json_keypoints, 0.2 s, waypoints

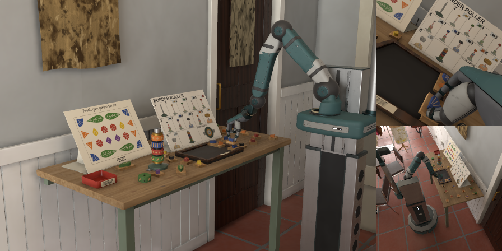R 151 -446 77, 17 -2 -99, -6 -100 1, 10, tips 15 28 125, 15 63 125, 7 44 68. Base. Camera 2033 893 674, -74 -64 -23, -66 75 0
{"arm": {"points": [130.9, -443.6, 195.1, 151.9, -430.6, 76.7, 149.9, -460.8, 77.0], "thumb": [15.2, 28.0, 124.7], "index": [15.2, 62.8, 125.5], "middle": [6.7, 43.8, 68.0]}, "base": [0.0, 0.0, 0.000]}

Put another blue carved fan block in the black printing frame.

{"arm": {"points": [131.6, -443.5, 195.1, 152.0, -435.8, 76.7, 150.6, -455.7, 76.8], "thumb": [15.4, 31.4, 123.9], "index": [15.5, 59.1, 124.5], "middle": [6.6, 43.7, 68.7]}, "base": [55.2, 0.0, 0.000]}
